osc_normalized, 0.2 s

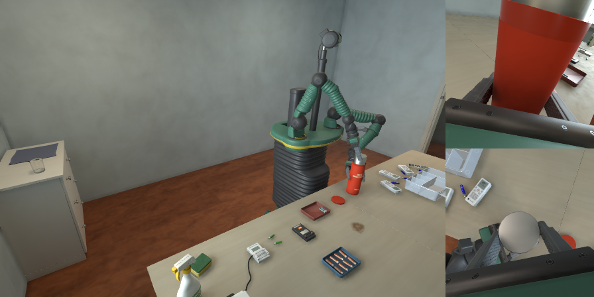R 413 12 277, 36 21 -91, 51 -86 0, 70. L 430 0 120, 62 -72 -32, -76 -65 0, 78. Base. Camera 1155 -1490 981, -78 48 -41, 53 85 -2

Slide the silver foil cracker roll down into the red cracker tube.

[0.001, 0.001, -0.105, 0.000, 0.000, 0.000, -0.87, 0.000, 0.000, 0.000, 0.000, 0.000, 0.000, -0.37, 0.000, 0.000, 0.000]
